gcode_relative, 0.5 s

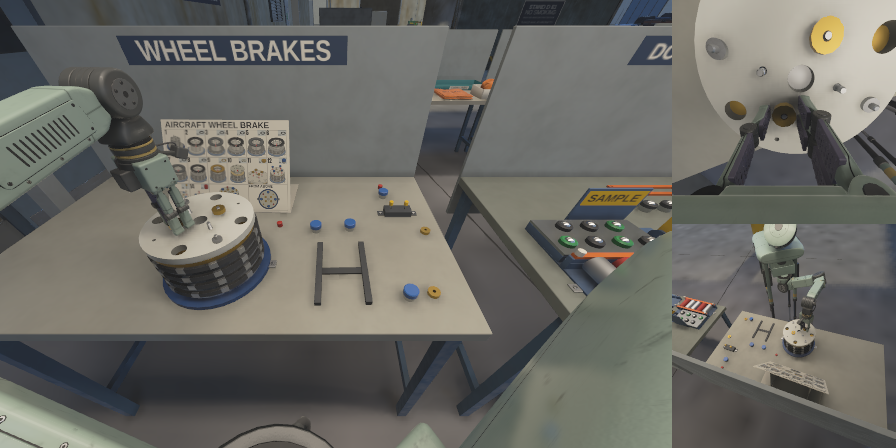R 757 14 180, 0 0 -100, -87 -49 0, 35. Base. Head -34 40. Camera 226 -48 508, 63 -43 -64, -56 -83 0

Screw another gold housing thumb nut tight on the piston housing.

G91 G1 X-0.2 Y0.4 Z-0.1 A0.0 B0.0 C64.5 S34.7
